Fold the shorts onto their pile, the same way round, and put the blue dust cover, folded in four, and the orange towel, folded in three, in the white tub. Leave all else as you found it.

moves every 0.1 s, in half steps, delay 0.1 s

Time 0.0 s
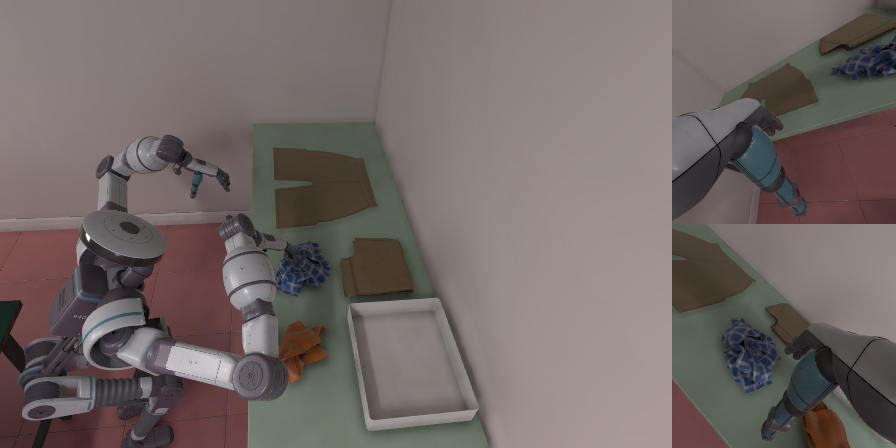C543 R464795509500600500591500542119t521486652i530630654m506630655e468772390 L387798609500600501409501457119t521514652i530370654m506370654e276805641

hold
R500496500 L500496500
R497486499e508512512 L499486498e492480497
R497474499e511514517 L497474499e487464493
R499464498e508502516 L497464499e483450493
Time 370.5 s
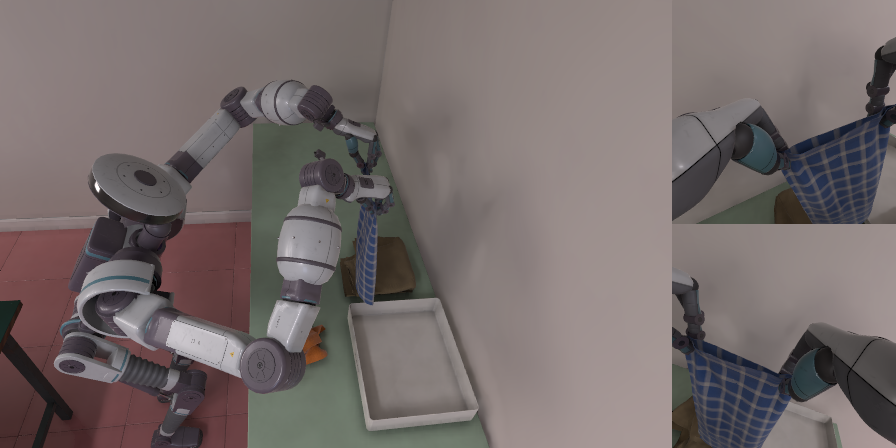C543 R542703482522593530596474508000t516548653i526563655m506566656e480726372 L538702531527594478404526492000t518452654i526436655m505436655e427707618

B509461497
B509462498
B509463498
B509464497
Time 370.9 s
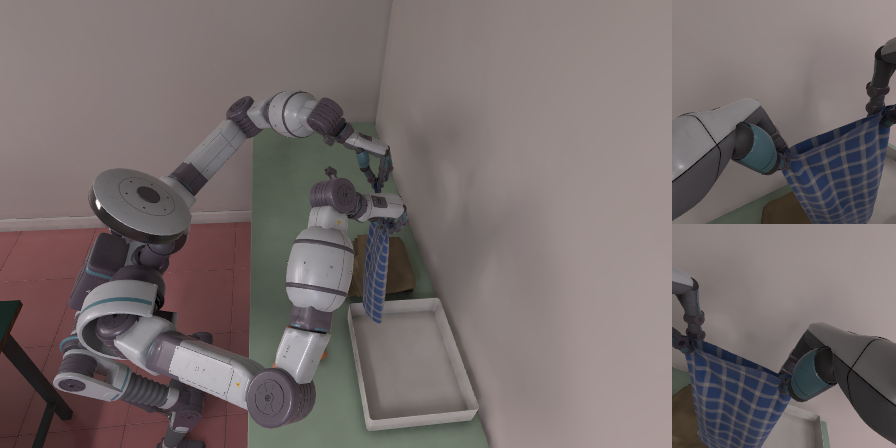C543 R549704465522593530596474507000t516548653i526563655m506566656e486726355 L546702513527594478404526493000t518452654i526436655m505436655e434707601

B508465497
B508466498
B508468498
B507470498
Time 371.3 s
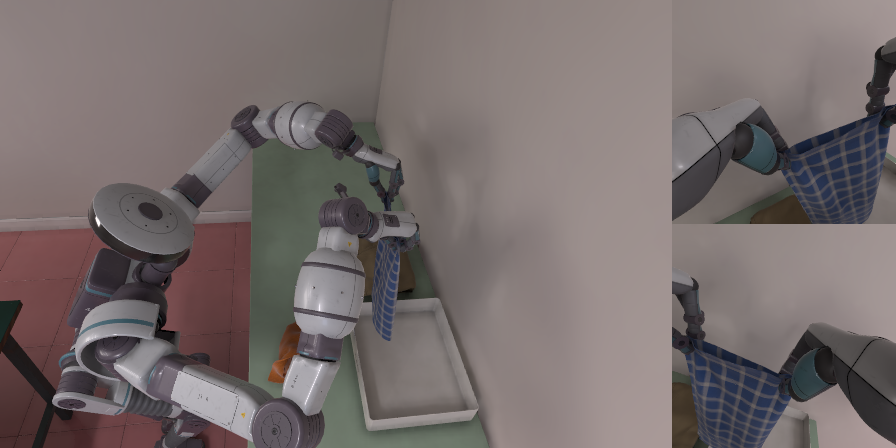C543 R555704448523593530596474507000t516548653i526563655m506566656e491726339 L552702497526594478404526494000t518452654i526436655m505436655e441707586

B507471498
B506473498
B506475498
B505478498
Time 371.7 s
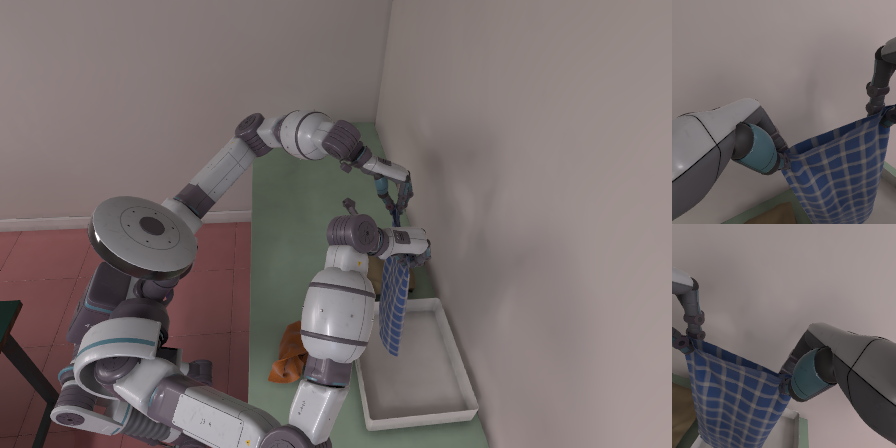C543 R559703435523593530596474506000t516548653i526563655m506566656e495726326 L557702483526594478404526494000t518452654i526436655m505436655e446707574

B505480498
B504482499
B504484499
B504486499
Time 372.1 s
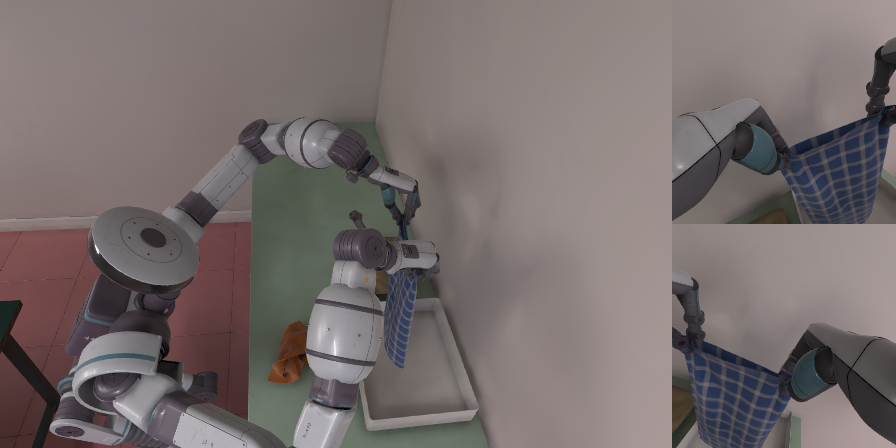C543 R563704425523593530597474505000t516548653i526563655m506566656e497726317 L560702474526594478404526495000t518452654i526436655m505436655e451707564

B503489499
B502492499
B501494499
hold
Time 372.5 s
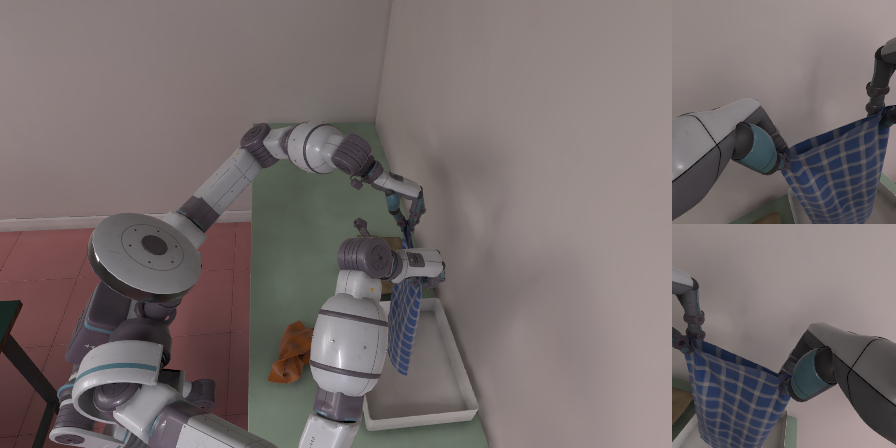C543 R565704420523593530597474505000t516548653i526563655m506566656e499726311 L562702468526594477403526495000t518452654i526436655m505436655e453707559

hold
hold
hold
hold
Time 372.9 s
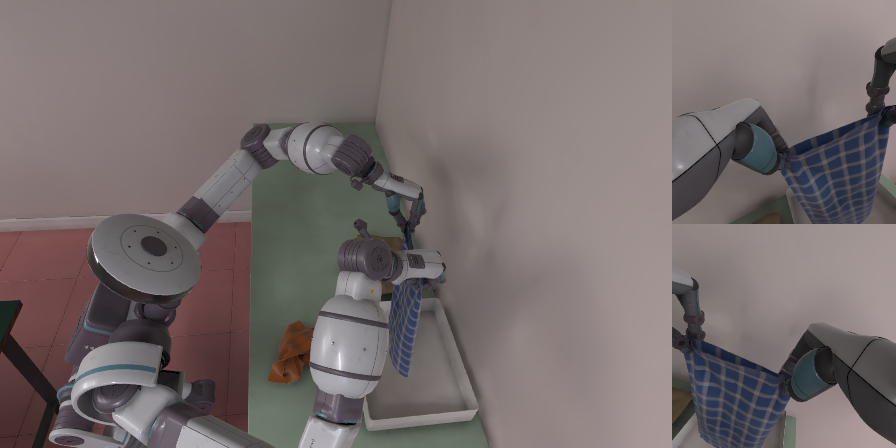C543 R564703419523593529597474505000t516548653i526563655m506566656e499726311 L562702467526594477404526495000t518452654i526436655m505436655e453707559

hold
hold
hold
hold
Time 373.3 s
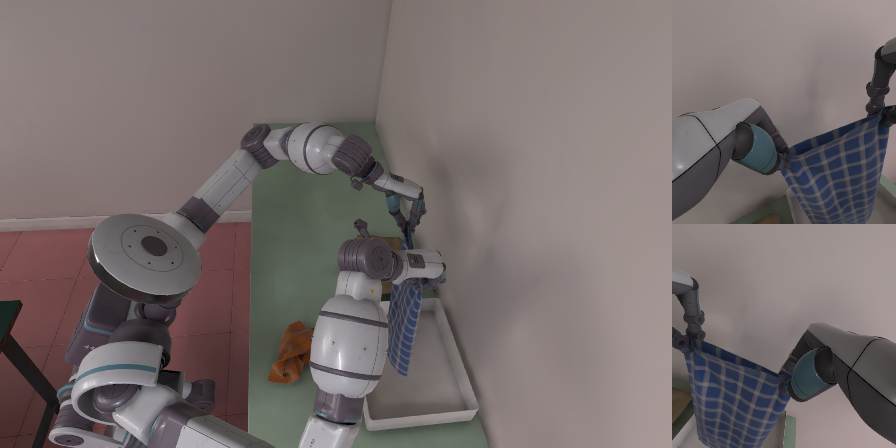C543 R565704419523593529597474505000t516548653i526563655m506566656e499726311 L562702467526594477403526495000t518452654i526436655m505436655e453707559

hold
hold
hold
hold
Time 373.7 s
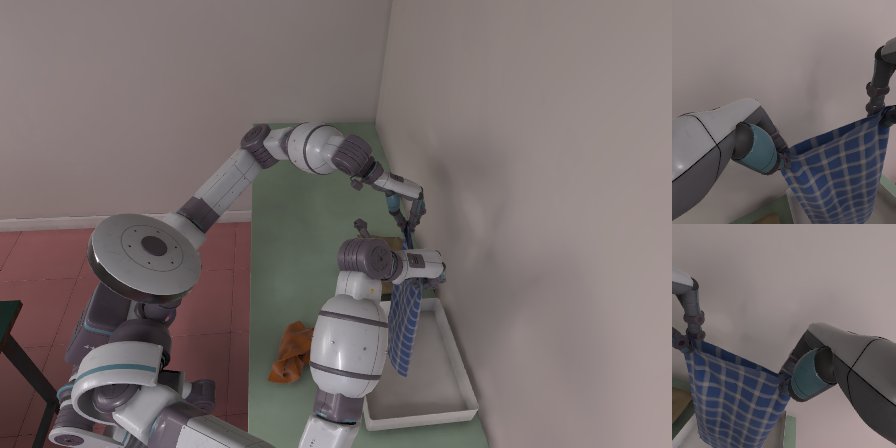C543 R565704419523593529597474505000t516548653i526563655m506566656e499726311 L562702468526594477403526495000t518452654i526436655m505436655e453707559

hold
hold
hold
hold
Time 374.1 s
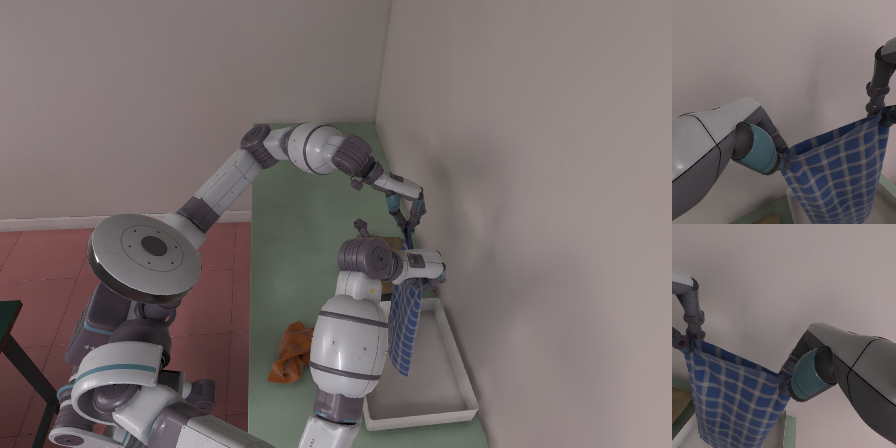C543 R565703419523593529597474505000t516548653i526563655m506566656e499726311 L562702467526594477403526495000t518452654i526436655m505436655e453707559

hold
hold
R509500500 L509500500
R520500499 L518500500
R533502499500498500500 L529502499500498500500
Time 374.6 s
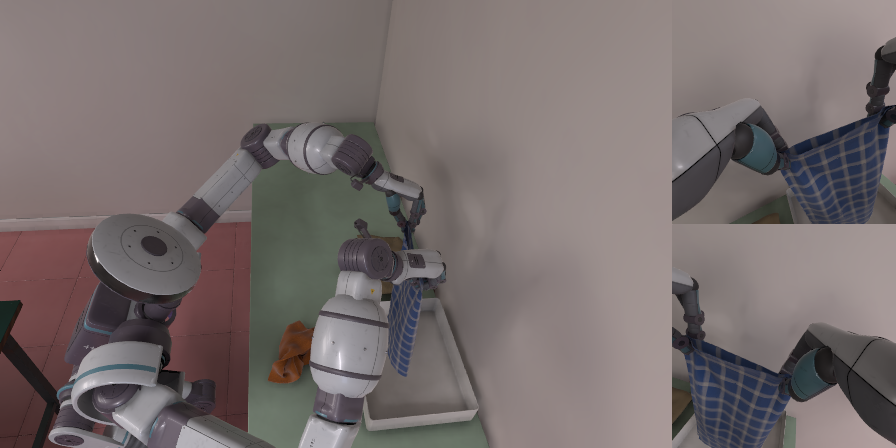C543 R565703419523593529596474505000t516548653i526563655m506566656e499726311 L563702467526594477404526495000t518452654i526436655m505436655e453707558

R542502499 L536502500
R548502498500498500500 L541502497500498500500
R551502499500498500500 L544502498500496500500
R551502499500496500500 L542502499e519494479
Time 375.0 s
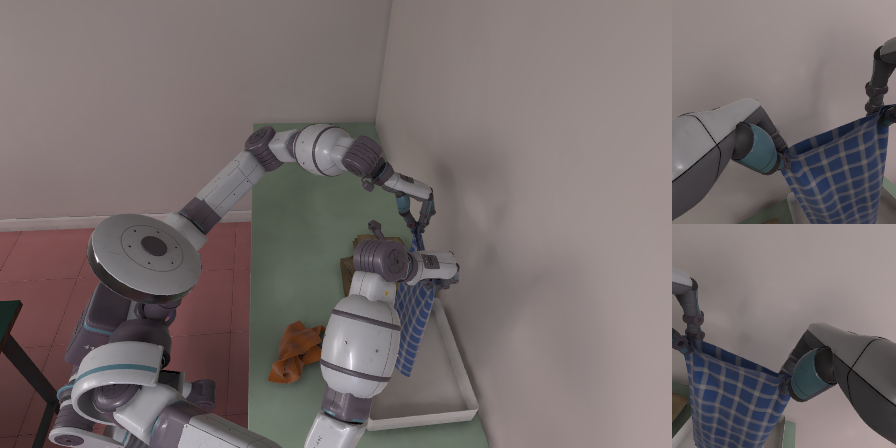C543 R573704419522593530597475507000t516548653i526563655m506566656e501727313 L570702467526594478403525494000t518452654i526436655m505436655e458707555

R549502500 L542502499499496498500e517494480
R547502499501498497500 L540500500e517494480
R545502500501498497500 L539504503502498499500e520500481
R543504501499498498500 L538504501502496499500e520502481
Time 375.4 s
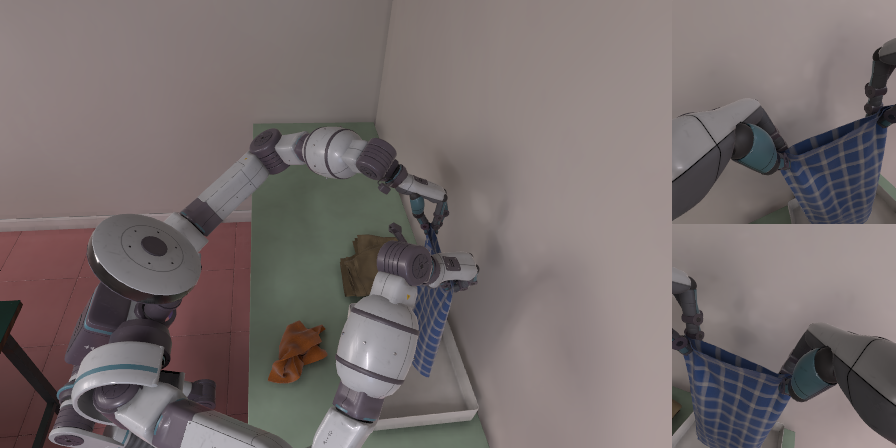C543 R584704419522593530596475509000t516548653i526563655m506566656e503728317 L579703467527594478404525491000t518452654i526436655m505436655e462706550

R541504502499498498500 L538504501e518504482
R539506503500498500500 L537506502499498498500e518502482
R537506502502496499500 L536506504499496498500
R536508504 L533506504
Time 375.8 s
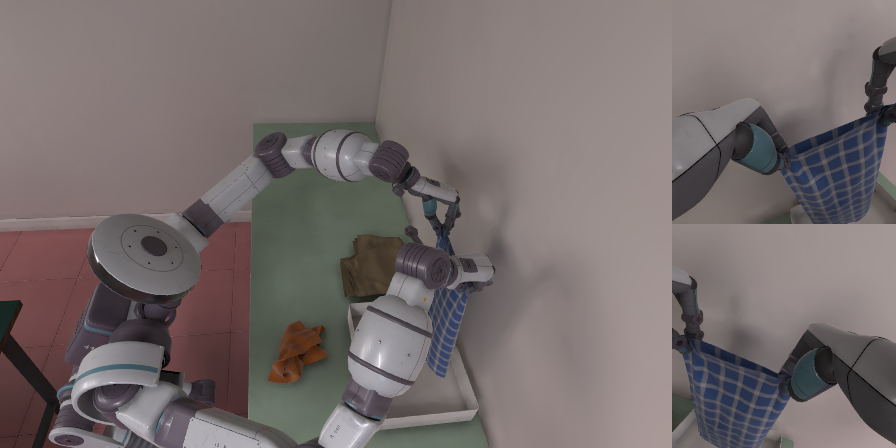C543 R593705419521593530596475511000t516548653i526563655m506566656e505728321 L588704467527594479404526490000t518452654i526436655m505436655e466706546

R536512504e504498512 L533510504
R538520504e506502513 L537520506e516510487
R538528504 L537530506e515510490
R536534504 L536536504
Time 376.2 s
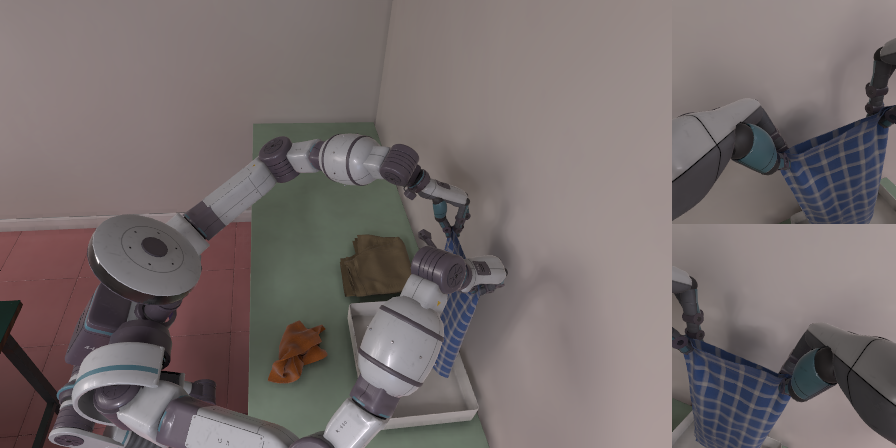C543 R601708420521593531596475512000t516548653i526563655m506566656e506729324 L595707468528594479404526488000t518452654i526436655m505436655e470708542

R530546503 L531548504
R523544502 L524544504
R514544502 L513542503
R501540502500500500500 L500540500500500500500
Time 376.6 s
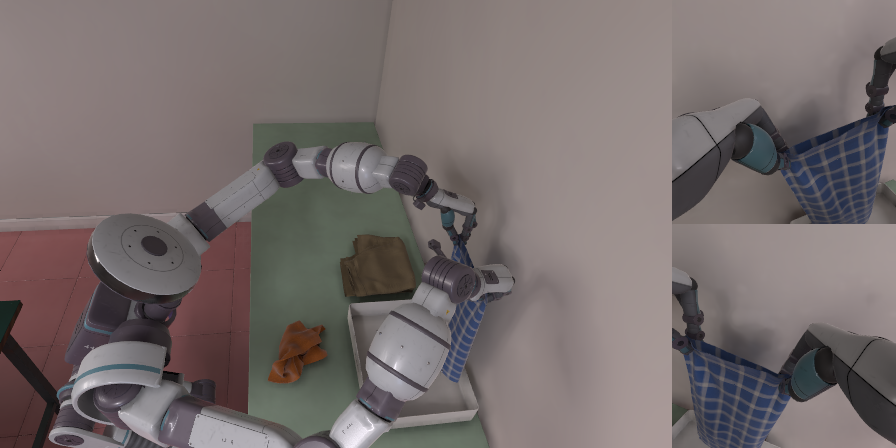C543 R608717421521593531596474512000t516548653i526563655m506566656e508734326 L602715469528594479404526488000t518452654i526436655m505436655e473712541

R490540498 L490540498e494512514
R483540497499500503500e493518477 L481542498501500502500e489510519
R478542496 L476540496499500503500e488514521
R476540496 L476540496e488516521
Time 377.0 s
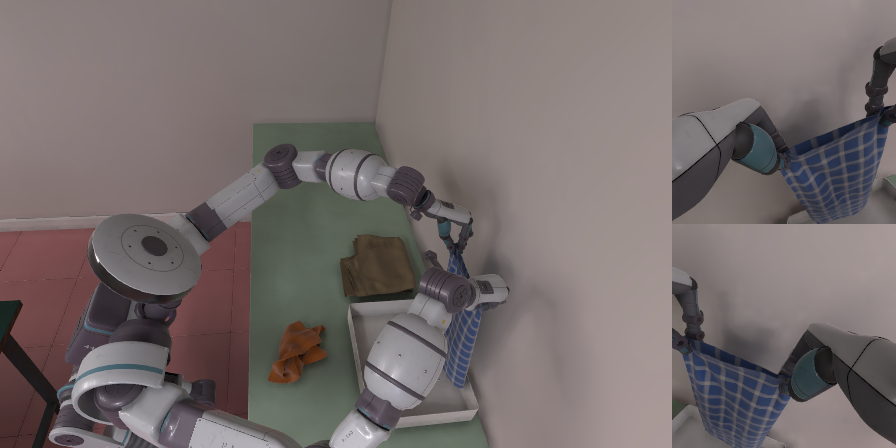C543 R607726421521593530596475512000t516548653i526563655m506566656e507739322 L601724469528594479404526488000t518452654i526436655m505436655e472715544

R476542496499500503500 L476542496499500503500e489514519
R474536497 L474538497500500504500
R471534496500498504500 L472534498500500504500
R470532495500500504500 L471532496500500504500
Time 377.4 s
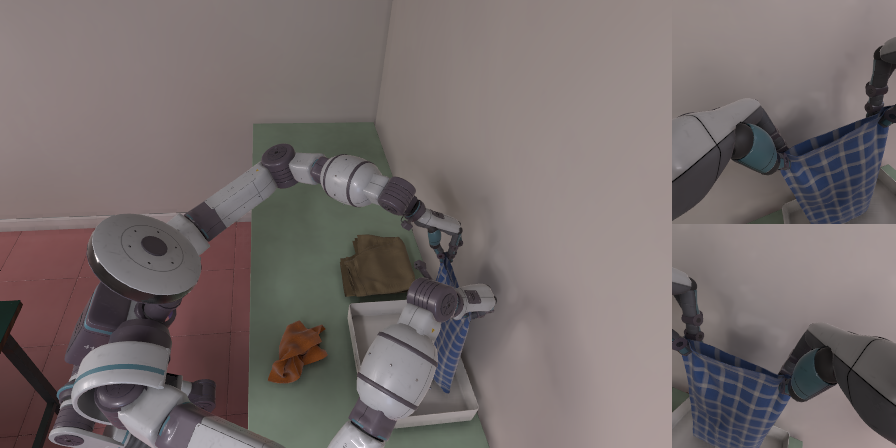C543 R601735420520593530596476512000t516548653i526563655m506566656e505743317 L595733468526594479404524488000t518452654i526436655m505436655e469718549

R470532495498500505500 L469532496500500504500
R469532496498500505500 L467530496500500504500
R467530496500500504500 L467530496498500505500
R466528495500500504500 L465530497e486504516
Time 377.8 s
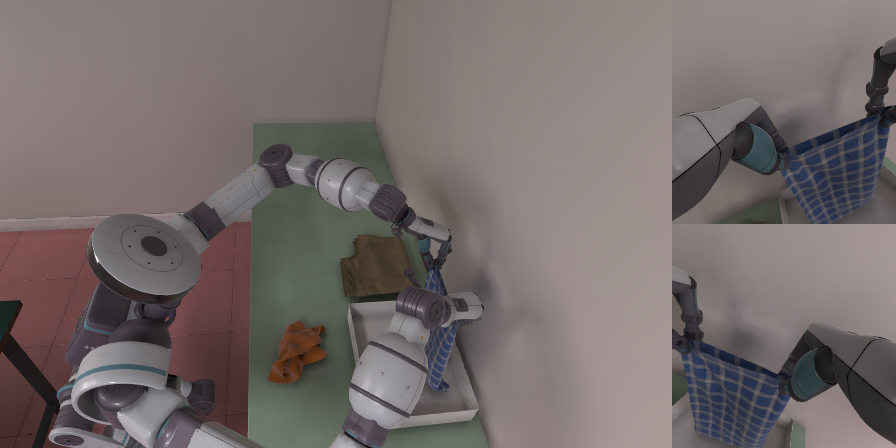C543 R595742419517594530597479512000t516548653i526563655m506566656e503747313 L589740467524595479403521487000t518452654i526436655m505436655e467721553

R466530495498498505500 L464528496500502504500
R463528494498498505500e489506479 L463528494500502504500
R463528494500500504500e486506476 L464530496500500504500
R464528496500500504500 L462530496500500504500
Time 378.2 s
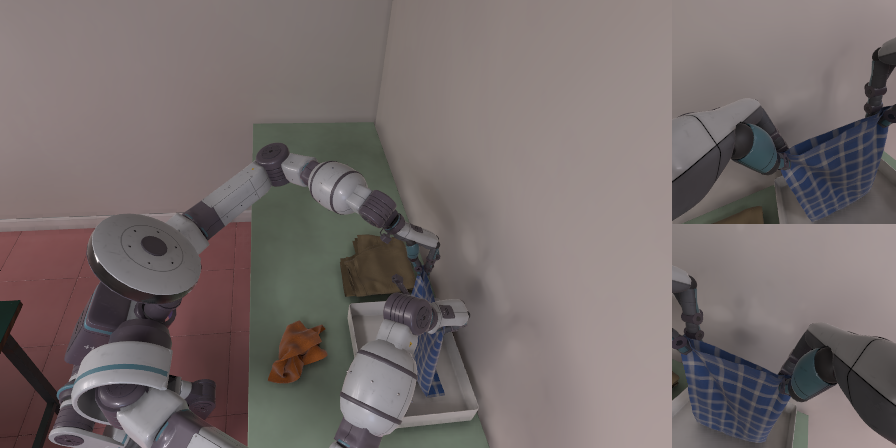C543 R587748418514595529598482512000t516548653i526563655m506566656e501750308 L581747466521595478403519488000t518452654i526436655m505436655e464723557

R464526496500500504500 L464524496498500505500
R464534496498500505500 L462534496499500507500
R466528495500500504500 L467528496
R466530495500498504500 L466530495500500504500
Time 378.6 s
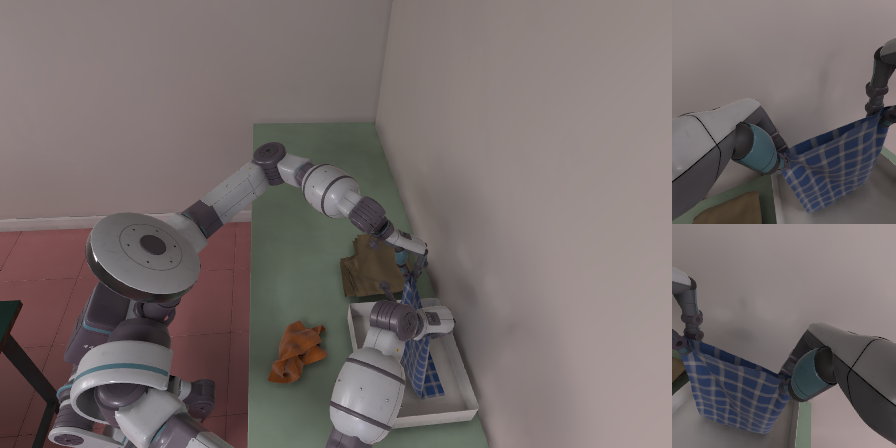C543 R579754417512595529598484512000t516548653i526563655m506566656e498753303 L573753465518596478402516487000t518452654i526436655m505436655e461725560

R466532495498498505500 L466530495500500504500
R469530496498500505500 L467530496500500504500
R469532496500500504500e488508481 L467532496500502504500
R467532496500500504500 L467532496500502504500e486504512
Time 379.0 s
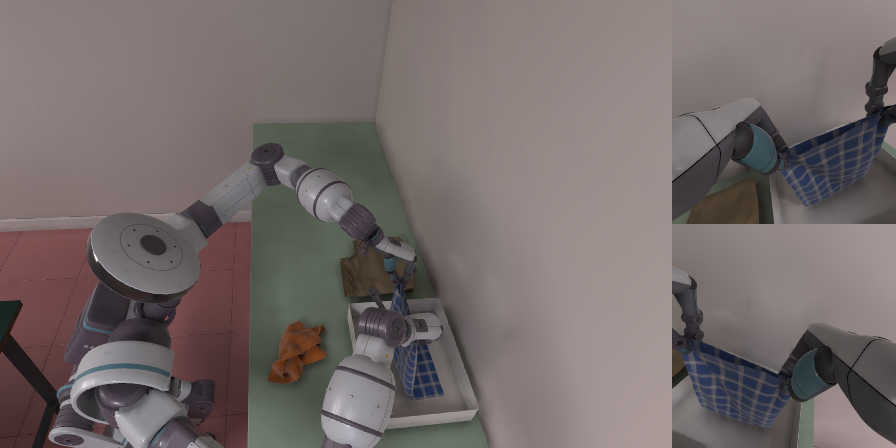C543 R572761416509595529598487512000t516548653i526563655m506566656e496756300 L566760464516596478402513487000t518452654i526436655m505436655e458728563

R467530496500500504500 L467530496498500505500
R469528496500500504500 L467526496
R468532494 L467534496500500504500
R469532496500500504500 L469532496501500506500
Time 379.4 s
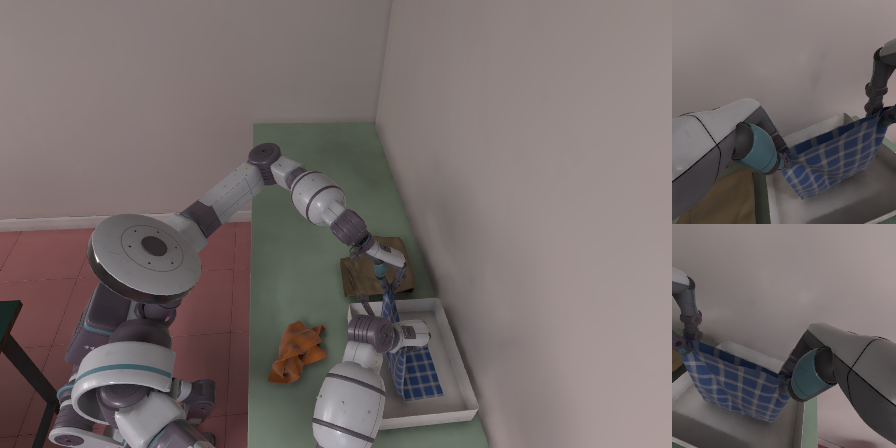C543 R564768416506596529599490512000t516548653i526563655m506566656e493759296 L558766463513596477401511488000t518452654i526436655m505436655e455730566

R469532496498500505500 L469532496
R469532496 L467532496500500504500
R467532496500498504500 L467532496
R467532496500498504500 L467530496500500504500e489508510
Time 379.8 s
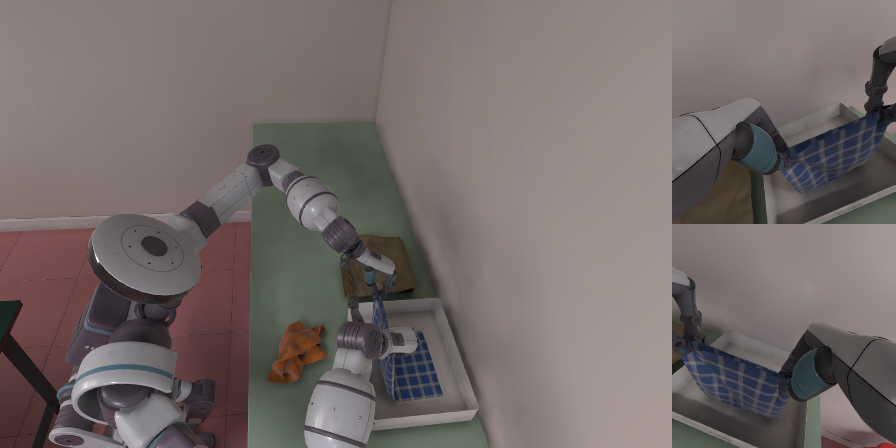C543 R557775415504596528599492512000t516548653i526563655m506566656e490762293 L551774463511597477401508487000t518452654i526436655m505436655e453733568

R468532494498500505500e488504486 L469530496498500505500e491504509
R470528495 L471528496e490506507
R476524496499500503500 L474526497499500503500e492506506
R481520498 L479520497
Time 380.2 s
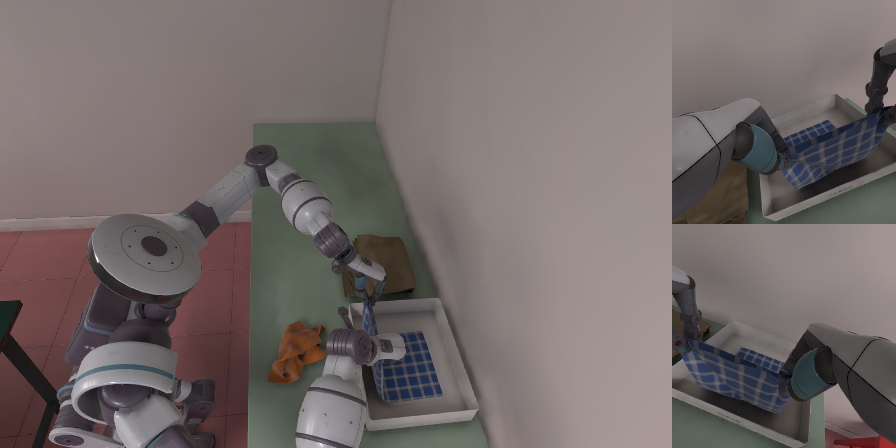C543 R550782414501596528599495512000t516548653i526563655m506566656e488764290 L544780462508597476401505487000t518452654i526436655m505436655e451734570

R487516497499500503500 L486514498501502502500
R492510497 L493510499
R497502499 L498502501499500503500
hold
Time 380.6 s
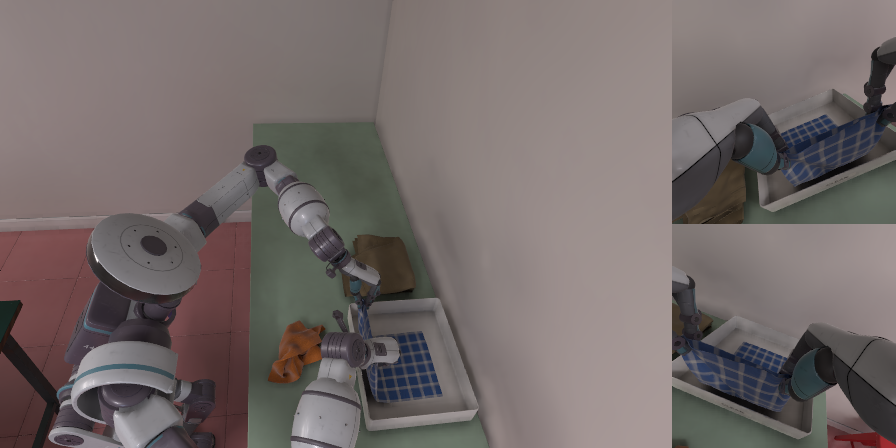C543 R547785413500596528599496512000t516548653i526563655m506566656e486765288 L541784461507597477401504488000t518452654i526436655m505436655e450735571

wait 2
L500500500
hold
L498500501
hold
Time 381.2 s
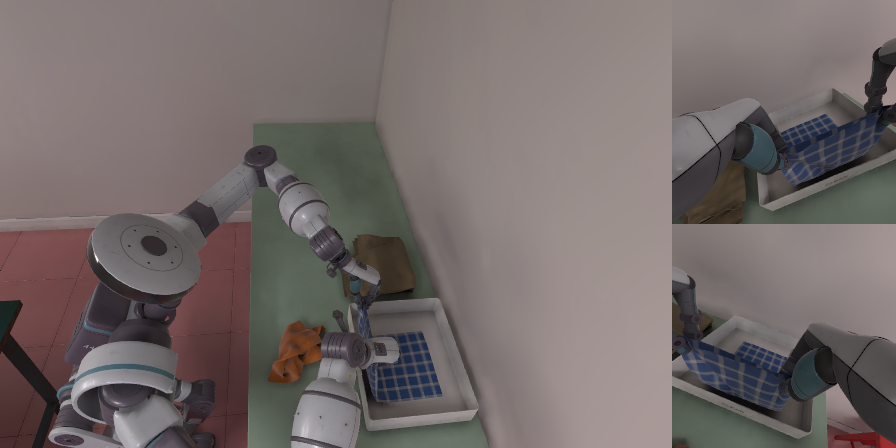C543 R547785413500596527599496512000t516548653i526563655m506566656e486765288 L541784461506597476401503488000t518452654i526436655m505436655e450735571

hold
hold
R503506501501500502500 L503508501501500502500
R507514501500500504500 L507516501
R514522502500500504500 L514522502500500504500
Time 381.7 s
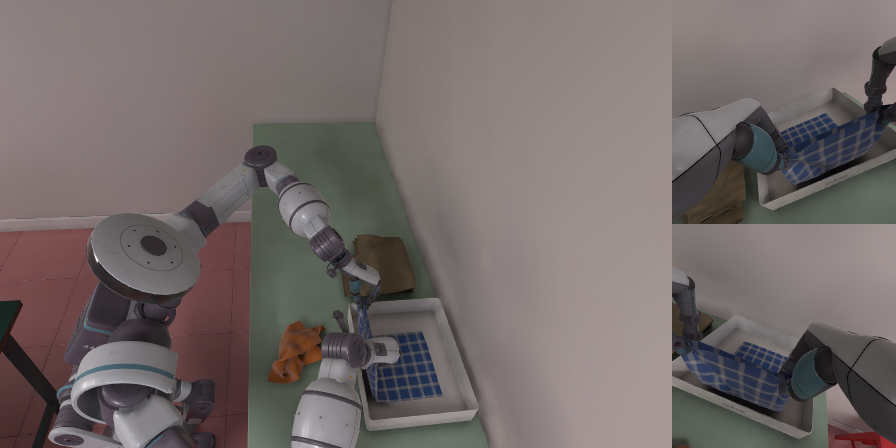C543 R547786414499596528599497512000t516548653i526563655m506566656e486765289 L541785461506597476401503488000t518452654i526436655m505436655e450736571

R519528502501500506500 L519526502499500507500
R523530502500500509500 L523528502500500509500
R527528504500500509500 L528528502500500509500
R531524504499500507500 L533526504499500507500
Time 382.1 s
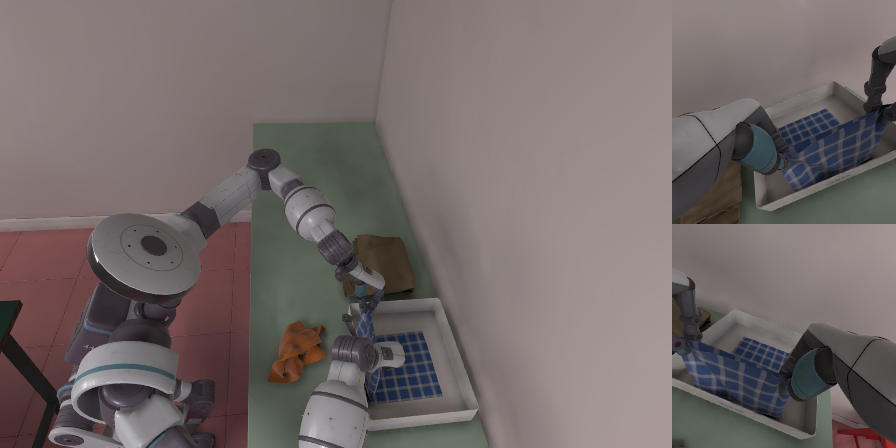C543 R551792414494596528599503512000t516548653i526563655m506566656e487767290 L545790462500597476401497488000t518452654i526436655m505436655e453738569

R534520505498500505500 L536522504498500505500e519504488
R538516504498500505500 L538518504498500505500e520500486
R539516503499500507500 L540514504499500507500
R541516502499500507500e514498520 L540514504499500507500
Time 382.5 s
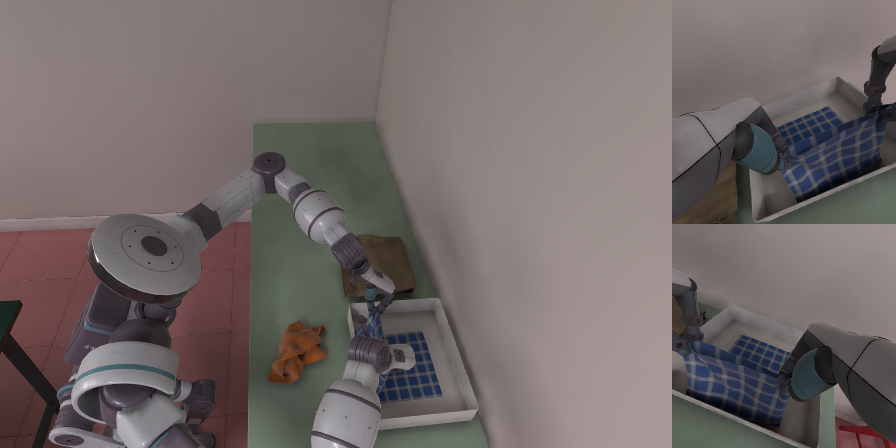C543 R559796415489596527599508512000t516548653i526563655m506566656e490769294 L553795462495597475401492488000t518452654i526436655m505436655e457739566

R542518504498500505500e514498520 L540516504498500505500
R538518505500500504500e514500520 L538520505500498504500
R536522504500500504500e512508519 L538522504500500504500
R538520504500500504500 L537522502500500504500
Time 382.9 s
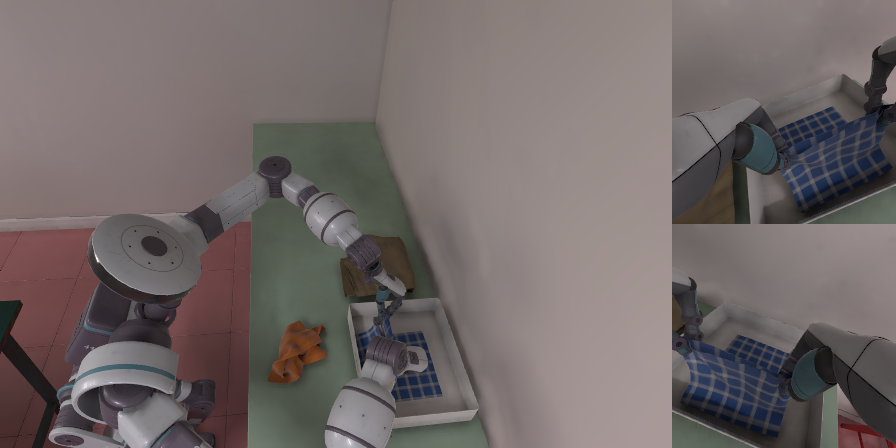C543 R567800416484595526598513512000t516548653i526563655m506566656e494769299 L561799463490596475402487488000t518452654i526436655m505436655e462740562

R538522504498500505500 L536522504500500504500
R535524503498500505500 L536524504498500505500
R533526504500500504500 L536524504498500505500
R535526503500500504500 L533526504500500504500
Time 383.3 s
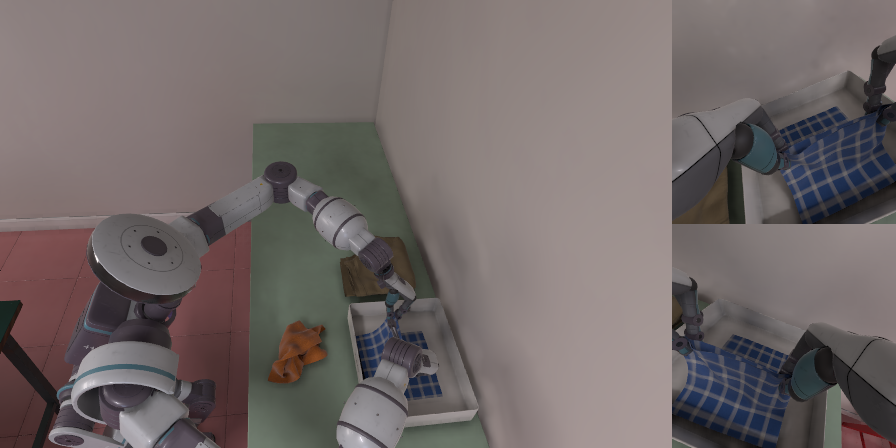C543 R575805416480595525598518513000t516548653i526563655m506566656e497771304 L569804464486595474402482488000t518452654i526436655m505436655e467743558

R535526503500500504500 L533526504500498504500e522506478
R533526504498502505500 L533528504500498504500
R530528503498502505500 L531526504500500504500
R529530504500500504500 L529530504500500504500
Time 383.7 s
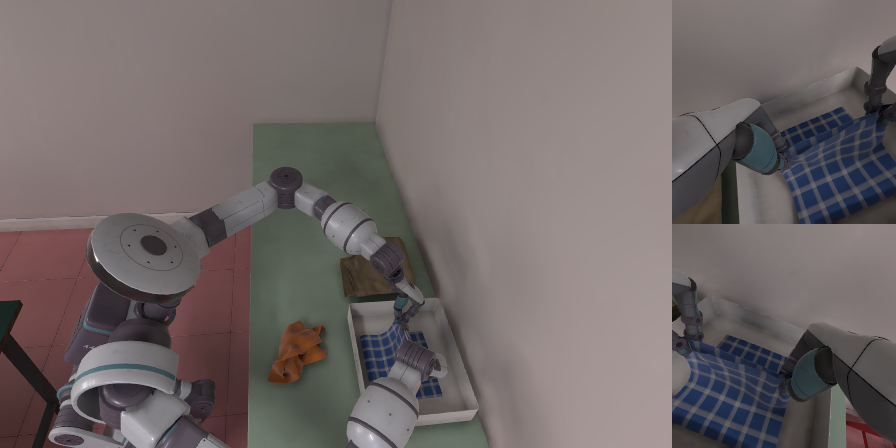C543 R582811417476594525597522512000t516548653i526563655m506566656e499773309 L576809465482595474403478488000t518452654i526436655m505436655e472745553

R529530504500500504500 L530530503500500504500
R528530502500502504500 L529532504500500504500
R526530503500502504500 L529530504499502503500
R526532503499502503500e510504520 L529532504499502503500
